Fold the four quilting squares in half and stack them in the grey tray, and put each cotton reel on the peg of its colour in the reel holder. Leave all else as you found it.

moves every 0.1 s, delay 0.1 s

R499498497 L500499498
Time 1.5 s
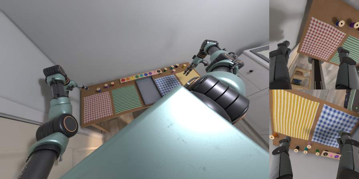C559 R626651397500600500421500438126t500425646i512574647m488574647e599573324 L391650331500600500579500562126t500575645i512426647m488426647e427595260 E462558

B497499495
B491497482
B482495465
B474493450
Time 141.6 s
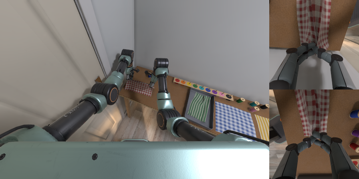C557 R533650359492600506540498592000t500495643i512505644m488506644e542616279 L488650377502600500460501408000t500505642i512495644m488495644e465588300 E500556

hold
hold
hold
hold
hold
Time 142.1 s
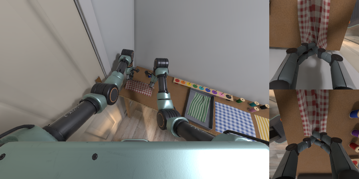C557 R533650359492600505540498592000t500495643i512505644m488506644e542616279 L488650377502600500460501408000t500505642i512495644m488495644e466588300 E500556

L499498498
R500496500501500500500 L499494499500499500500
R501492499502499500500 L500490499499498499500
R501487499502498500500 L501485499499499498500
R501483499503499501500 L501482499
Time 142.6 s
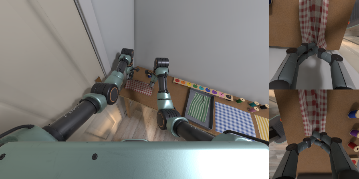C557 R533648359492599507539497592000t500495643i512505644m488506644e542616279 L488648377503600499461500408000t500505642i512495644m488495644e465588300 E500556

R502480500504500501500 L501480499500500498500
R503479499504500501500 L502478499500500497500
R502479499506500501500 L501478500500500497500
R502478499508499502500 L501478500501500498500
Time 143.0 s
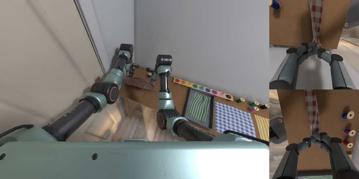C557 R534641359490599512539493592000t500495643i512505644m488506644e542615279 L489641378506600499462501408000t500505642i512495644m488495644e466587301 E500556

R502480499508499502500 L501480499501500498500
R502482500507500502500 L502482499
R501486500505500502500 L501485499500500498500
R501489499504499501500 L501489499
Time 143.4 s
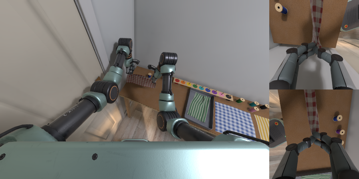C557 R535632360487596523538483591000t500495643i512505644m488506644e542617278 L490632378509600500462503408000t500505642i512495644m488495644e466586301 E500556

L500494499
R500497499501500500500
hold
L499498499501500500500
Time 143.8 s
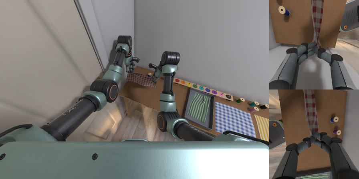C557 R535629360486595526538480590000t500495643i512505644m488506644e542617277 L490629378510599500462504408000t500505642i512495644m488495644e466585302 E500556

hold
L500499498
hold
hold
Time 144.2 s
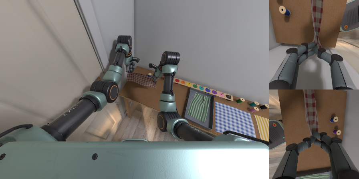C557 R535629360486595527538480590000t500495643i512505644m488506644e542617277 L490629378510599500462504408000t500505642i512495644m488495644e466585301 E500556

hold
hold
hold
hold
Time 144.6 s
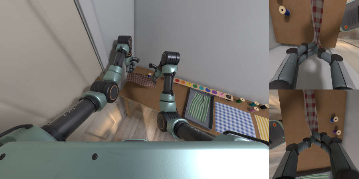C557 R535629360486595527538480590000t500495643i512505644m488506644e542617277 L490629378510599500462504408000t500505642i512495644m488495644e466585301 E500556

hold
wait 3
B499497501
B497492502
B494486503
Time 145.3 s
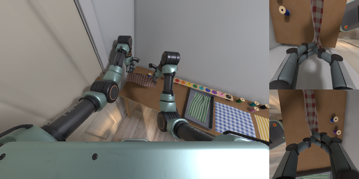C557 R535629360486595527538480590000t500495643i512505644m488506644e543617277 L490629378510599500462504408000t500505642i512495644m488495644e466585301 E500556

B492481504
B490476506
B488471507
B487466508
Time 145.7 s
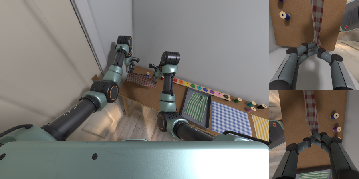C557 R535629360486595527538480590000t500495643i512505644m488506644e543617277 L490629378510599500462504408000t500505642i512495644m488495644e466586301 E500556

B485461509
B483456510
B481452511
B480448512
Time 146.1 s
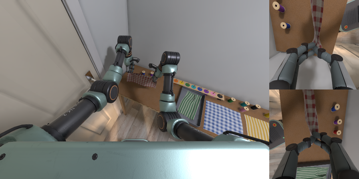C557 R536629360486595526538480590000t500495643i512505644m488506644e543617277 L491629378511599500462504408000t500505642i512495644m488495644e466585301 E500556

B478444513
B477442514
B476439515
B475437515
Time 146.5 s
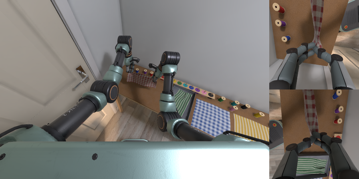C557 R535629360486595527538480590000t500495643i512505644m488506644e543617277 L491629378510599500462504408000t500505642i512495644m488495644e466586301 E500556

B474435515
R500499499 B474433516
B474432516
B473430516
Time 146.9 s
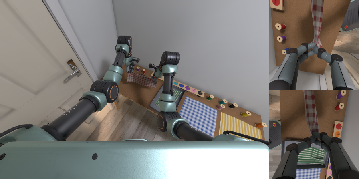C557 R535629360486595527538480590000t500495643i512505644m488506644e542617278 L490629378510599501462504408000t500505642i512495644m488495644e466585302 E500556

B473430516
Rm500486493 B473431516
B474433516
B474434516
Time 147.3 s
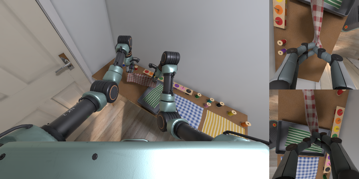C557 R535629360486595527538480590000t500495643i512505644m488506644e542617278 L490629378510599501462504408000t500505642i512495644m488495644e465585302 E500556

B475437515
B476438514
B477440514
B478445513
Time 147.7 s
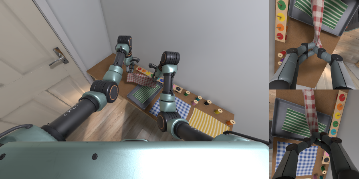C557 R535629360486595527538480590000t500495643i512504644m488506644e543617277 L490629378510599500462504408000t500505642i512495644m488495644e466585302 E500556

B479447513
B481451512
B482455510
B484460509
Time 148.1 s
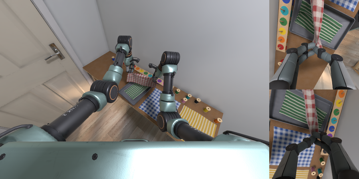C557 R535629360486595527538480590000t500495643i512504644m488506644e542617278 L490629378510599501462504408000t500505642i512495644m488496644e465585302 E500556

B486465508
B488469507
B490475506
B492481505
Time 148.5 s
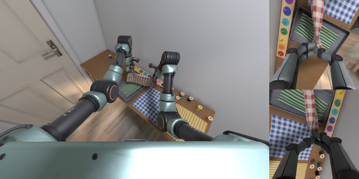C557 R535629360486595527538480590000t500495643i512504644m488506644e542617278 L490629378510599501462504408000t500505642i512495644m488496644e465585302 E500556

B494486504
B496491502
hold
hold
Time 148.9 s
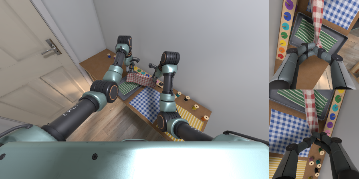C557 R535629360486595527538480590000t500495643i512504644m488506644e542617278 L490629378510599501462504408000t500505642i512495644m488496644e465585302 E500556

hold
hold
hold
hold
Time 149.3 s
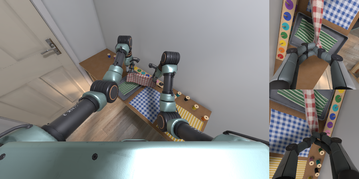C557 R535629360486595527538480590000t500495643i512504644m488506644e542617277 L490629378510599500462504408000t500505642i512495644m488496644e466585301 E500556

hold
hold
R498499502501498500500 L497499499500498500500
R497499506501495499500 L494499499500496500500
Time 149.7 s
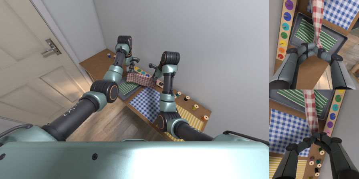C557 R535629360486595527538480590000t500495643i512504644m488506644e542617277 L490629378510599500462504408000t500505642i512495644m488496644e466585301 E500556

R496499509502494498500 L492499500500494500500
R495498511503493498500 L491499500500493501500
R493498513504492498500 L489499500500492501500
R492499515504492498500 L488499500500491501500
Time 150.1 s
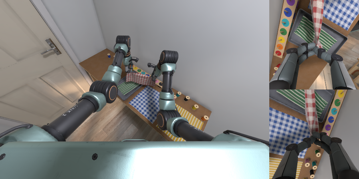C557 R534629364486595528530477593000t500495643i512504644m488506644e542615279 L488629379510600501469504405000t500505642i512495644m488496644e465586301 E500556

R491499517504491498500 L487499500500490501500
R490498518505489497500i500488494 L486499500500489501500
R489499519505488497500 L485499500500488501500
R487499521506488497500 L485499500500487501500i500514493
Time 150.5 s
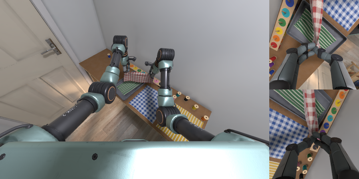C557 R530629371485594531515471594000t500495643i512504644m488506644e540612283 L482629379508600502484504401000t500505642i512495644m488496644e462588301 E500556

R486499521506488498500 L485499499500487501500
R485498522507488498500 L484499499499486501500
R484498521507488497500 L483499499499486501500
R481499521508487497500 L483498498499486501500t500484491
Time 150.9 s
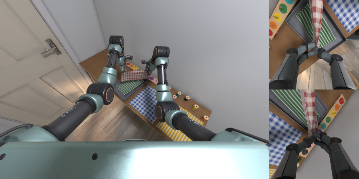C557 R524629381482591536497463593000t500495643i512504644m488506645e539608287 L475629380506600503504503400000t500505642i512495644m488496644e460590301 E500556

R480499521508487498500 L484499497499486501500
R480498521508487499500 L484498498500486501500
R479498520508488499500 L484498498500486501500
R478499519509489499500 L484499497499486501500
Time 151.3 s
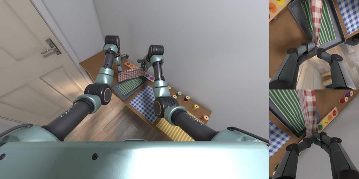C557 R515629391478588542478453586000t500495643i512504644m488506645e537604291 L468629379504600503525502403000t500504642i512495644m488496644e456592301 E500556

R478499517509489499500 L485499497499487501500t500484491
R477498517508489500500 L485498497499487501500
R478498515508490500500 L486498498499488501500
R479499514508491500500 L487498498499489501500
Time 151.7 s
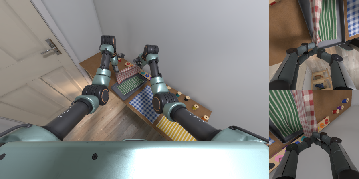C557 R505629400471583548464444575000t500495643i512504644m488506645e535599295 L461629379502600502544501410000t500504642i512495645m488496644e453593301 E500556

R479499512507492501500 L488498497499489501500
R480498511507492501500 L489499497499490500500
R482498509507493501500 L490499497499491500500t500484491
R483498508506494501500 L490498497499492501500
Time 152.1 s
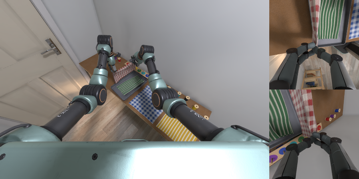C557 R495629406464577552455437563000t500495643i512504644m488506645e534594298 L456629378501600501558500419000t500504642i512495645m488496644e450593301 E500556

R485499506505495501500 L492498497500493501500
R487498505504496501500 L493499498500493500500
R490499503503496501500 L494499498499495500500
R492498502503497501500 L495498498500496500500
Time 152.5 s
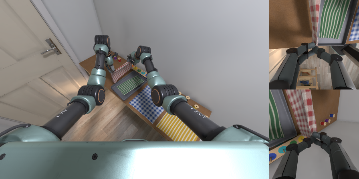C557 R488629410459573555451432554000t500495643i512504644m488506645e533590300 L452629377501600500567500426000t500504642i512495645m488496644e448594301 E500556

R496499500
hold
hold
hold
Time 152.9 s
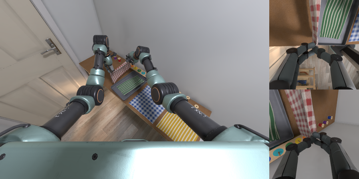C557 R486629411457571556451430551000t500495643i512504644m488506645e533588301 L451629377501600500570500428000t500504642i512495645m488496644e447594301 E500556

hold
hold
R502498498
L502498498
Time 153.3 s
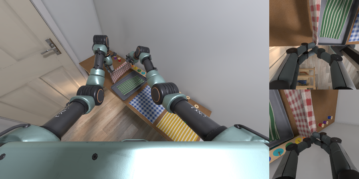C557 R486629411457571556451430551000t500495643i512504644m488506645e533588301 L451629377501600500570500428000t500504642i512495645m488496644e447594301 E500556

hold
hold
hold
hold
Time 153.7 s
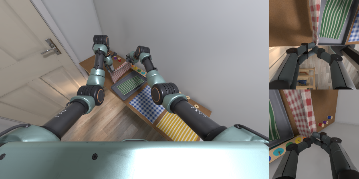C557 R486629411457571556451430551000t500495643i512504644m488506645e533588301 L451628377501600500570500428000t500504642i512495645m488496644e447594301 E500556

hold
L500499499
hold
hold
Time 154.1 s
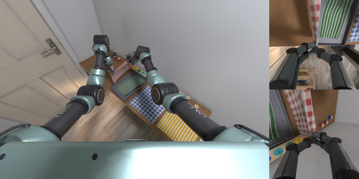C557 R486629411457571556451430551000t500495643i512504644m488506645e533588301 L451629377501600500570500428000t500504642i512495645m488496644e448594301 E500556

hold
hold
R502500499 L501500500
R504502499500500499500 L502502501500500501500
R505503500 L503503502499501501500
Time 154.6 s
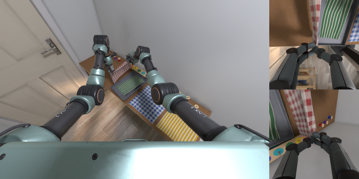C557 R486629411457571556451430551000t500495643i512504644m488506645e533588301 L451629378501600500570500428000t500504642i512495645m488496644e448594301 E500556

R505503500500501499500 L504504502
R505505499499502499500 L503506500500501500500
R504506497498501499500 L503507498
R504507495498500498500 L503508495
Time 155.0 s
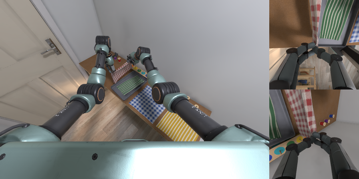C557 R488631411459572556450431553000t500495643i512504644m488506645e534588301 L452631379500600499569500427000t500504642i512495645m488496644e448593302 E500556

R505508493498500497500 L504509493499500499500
R506511491497500497500 L506510492
R507510491497500497500 L508511491498500498500
R509511490497500497500 L508512490498500498500
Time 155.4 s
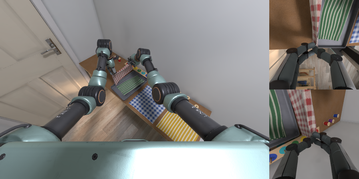C557 R490636409462576553448435555000t500495643i512504644m488506645e534588301 L454636377501600498568498427000t500504642i512495645m488496644e449595300 E500556

R509511489496500497500 L508511490498500498500
R509511489496500496500 L509511490498500498500
R509510490496500496500 L509512490497500498500
R509511489496500496500 L508512489
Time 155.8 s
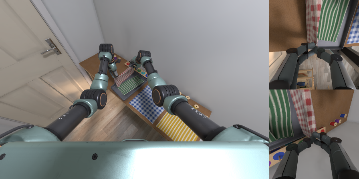C557 R494641406466580549445441559000t500496643i512504644m488506645e534591300 L458641373504600495568494427000t500504642i512495645m488496644e450598297 E500556

R509512488495500496500 L509512489498500498500
R510511488495500495500m500485493 L509511488497500498500
R510511488495500495500 L510511488497500498500
R510511488495500495500 L510512488498500498500m500513494
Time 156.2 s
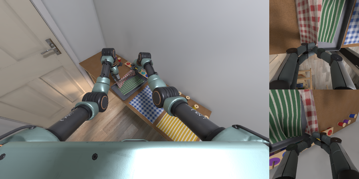C557 R498647401471586543441449562000t500496643i512504644m488506645e535593299 L462647369507599491568489427000t500504642i512495645m488496644e452601295 E500556

R510511488495500495500t500517490 L510511488498500498500
R510510488495500495500 L510511488497500498500
R510510488495500496500 L510510488497500498500
R510510488495500496500 L510510488497500497500t500483491
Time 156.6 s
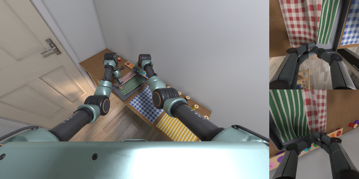C557 R502652397477590536438458566000t500496643i512504644m488506645e535594298 L466652364510599488568484428000t500504642i512495645m488496644e454604292 E500556

R510509489495500496500 L509510489
R509509489495500495500 L509510489498500498500i500515493
R509508489496500495500 L509509489497500498500t500483490m500514493
R508508489496500496500 L508509489497500498500i500516492
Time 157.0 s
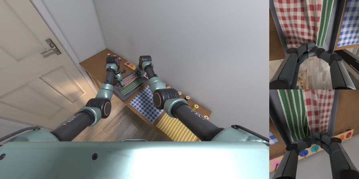C557 R506657393483594529435467569000t500496643i512504644m488506645e536595298 L470657360513598484567480428000t500504643i512494645m488496645e455606290 E500556

R508508490496500497500 L508509490498500498500
R508508490496500496500 L508508490498500498500
R508506491496500496500 L507507491
R506505491497500497500 L506506492499500499500
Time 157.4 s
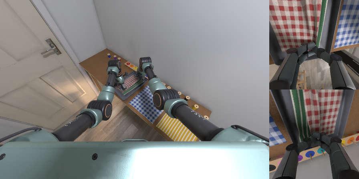C557 R510661389489597524434475571000t500496643i512504644m488506645e536596297 L474661356516597480566475429000t500504643i512495645m488496645e456608288 E500556

R506505492497500497500 L506505492498500498500
R506504493497500498500 L505504493
R505502494498500498500 L505504494499500499500
R504502494498500498500 L504503494
